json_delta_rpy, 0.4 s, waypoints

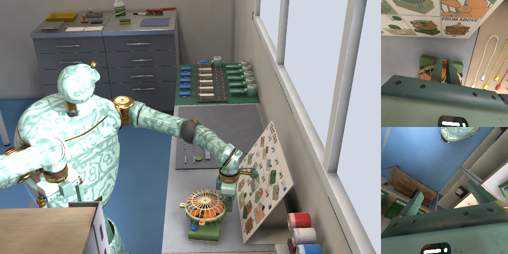R 379 -259 278, 0 0 -100, 0 100 0, 110. L 660 206 115, 1 2 -100, 46 -89 -1, 12. Base. Camera 1302 -754 1113, -56 66 -50, 78 63 -3

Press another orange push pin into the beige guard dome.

{"right": {"position": {"x": -0.1, "y": 0.0, "z": -0.3}}, "left": {"position": {"x": 1.1, "y": 0.7, "z": 1.4}, "grip": 0.27}, "base": {"forward": 0.1, "left": 0.2, "turn_left": 0.0}}
